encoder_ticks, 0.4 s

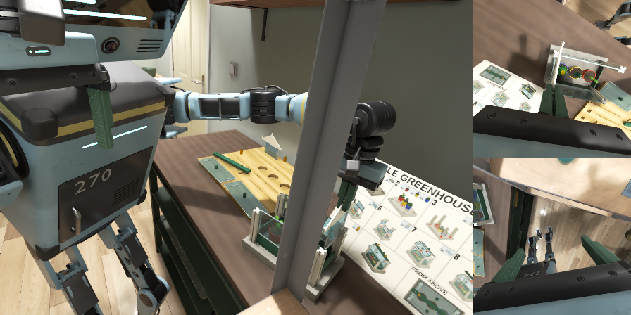R joints 153 46 -84 103 -51 115 -112, 367 -228 466, 0 0 -100, 0 -100 0, 110. L joints 120 21 -86 50 -88 99 -75, 647 213 252, 0 -1 -100, -97 26 0, 2. Torso joints 444. Base. Camera 657 -350 600, -43 79 -44, 86 50 7
3787,2568,1089,3220,1462,3357,770,110,3416,2282,1065,2622,1047,3179,1200,2,444,0,0,2048

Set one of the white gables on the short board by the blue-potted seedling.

3787,2568,1089,3220,1462,3357,770,110,3382,2295,1058,2649,1036,3145,1213,0,444,0,0,2048
